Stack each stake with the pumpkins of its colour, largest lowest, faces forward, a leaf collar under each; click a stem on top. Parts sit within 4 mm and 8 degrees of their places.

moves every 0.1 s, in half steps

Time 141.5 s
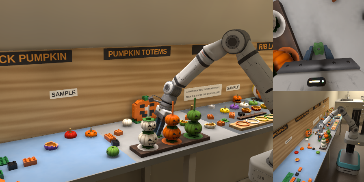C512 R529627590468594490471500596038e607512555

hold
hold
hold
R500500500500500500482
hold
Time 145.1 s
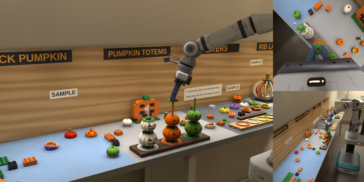C512 R544576564466594505513499599022e644492525

R502532501
R500546500
R498558499
R500562500
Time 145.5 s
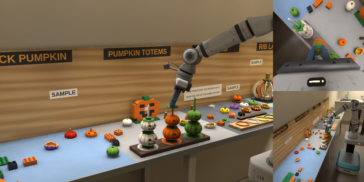C512 R544585564466594505513500599022e641493527

R500548500
R500528500500500500513
hold
R500504500
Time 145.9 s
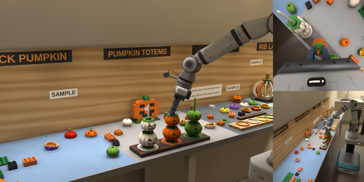C512 R544593564466594505513500599029e638493528

hold
hold
hold
R510480500500498500500
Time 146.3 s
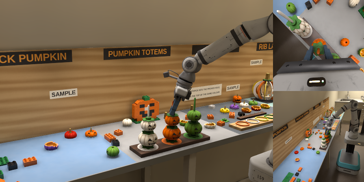C512 R544593564466594505513500599035e638493528

R522462505500490500500
R538460520500476500500
R543476542500460497534
R532502569500448497500
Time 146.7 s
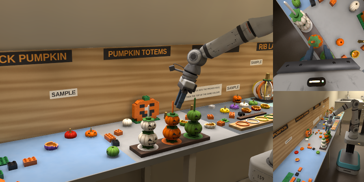C512 R551586569467594499496500600035e644492527

R513526590501442496500
R494548600501442496500
R486560598501444496500
R484570594502446497500
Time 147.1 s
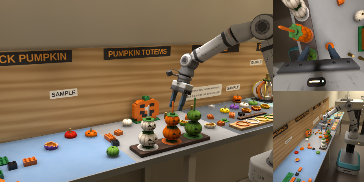C512 R551596591473595485452501588068e631497542

R484576587503448500500
R486578568502458501500
R490572548502470501500
R493554525500482500500
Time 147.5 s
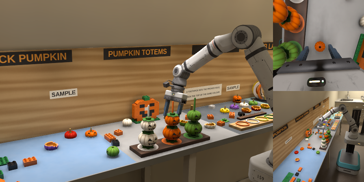C512 R548612604478595478430500571069e618508558

R497534510500492500500
R499516502
R501504498502500501500
hold
